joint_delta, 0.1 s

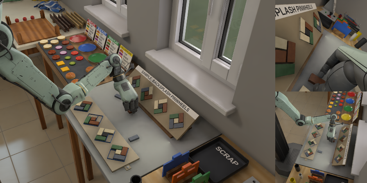R joints -18 22 81 -39 -110 101, 610 39 19, 7 -1 -100, -5 -100 1, 7, tips 20 37 149, 21 74 150, 8 52 86, -13 49 75. Torso joints 704. Base. Camera 51 -879 930, 44 67 -60, 84 -53 1

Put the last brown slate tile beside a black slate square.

R500500497500501501493t501505499i501496499m500500497r500501498 B500500500
